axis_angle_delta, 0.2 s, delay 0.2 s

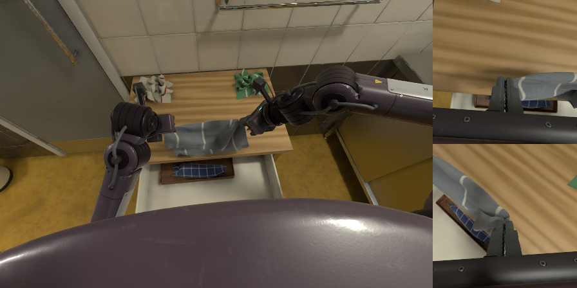R 450 -131 303, 42 42 -80, 70 -71 0, 2. L 453 127 301, 48 -5 -88, -1 -100 5, 2. Base. Camera 119 -8 786, 47 -5 -88, -11 -99 0

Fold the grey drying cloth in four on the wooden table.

right position: 2.4 -0.3 -2.3; rotation: 0.10 0.47 -0.88 9.1; gripper: 0.3
left position: 2.3 0.0 -2.2; rotation: -0.19 0.98 0.08 1.4; gripper: 0.3
